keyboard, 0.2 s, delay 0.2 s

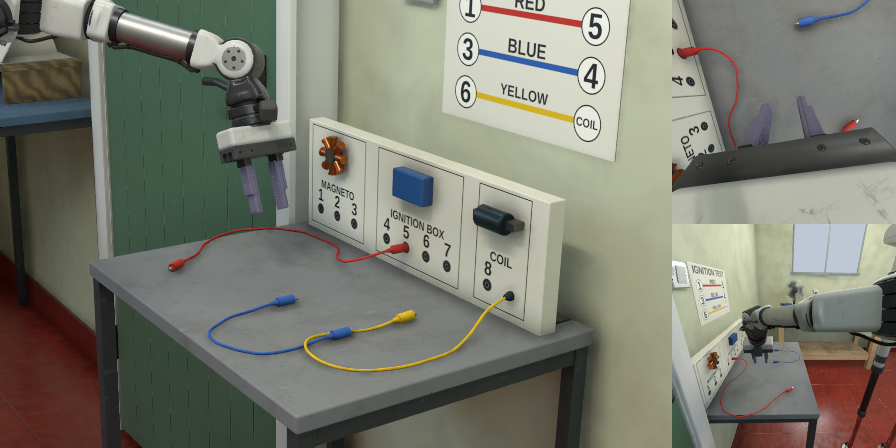R -95 498 1646, 21 93 -29, -80 0 -60, 36. Base. Camera 1405, 1 31 95, 100 -2 0

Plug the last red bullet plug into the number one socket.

> a33 f8 w7 k6 e18 l1
